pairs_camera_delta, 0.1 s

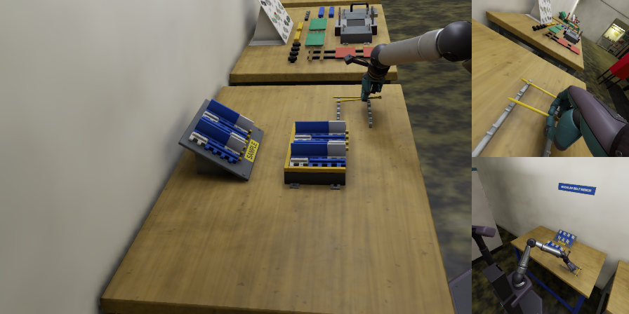R 447 -198 1932, -10 86 51, 19 -48 85, 0, tips 17 37 106, 19 53 108, 7 44 67, -10 41 60, -21 40 55. Base. Camera 766, -8 -89 -45

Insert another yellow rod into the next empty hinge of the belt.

position x=+10 y=+21 z=-54 rotation rx=-2.6 ry=-0.1 rz=+0.6 thumb thumb_x=+0 thumb_y=+2 thumb_z=-1 index index_x=+0 index_y=-3 index_z=-2 middle middle_x=+0 middle_y=+0 middle_z=+0 ring ring_x=+0 ring_y=+0 ring_z=+0 little little_x=+0 little_y=+0 little_z=+0
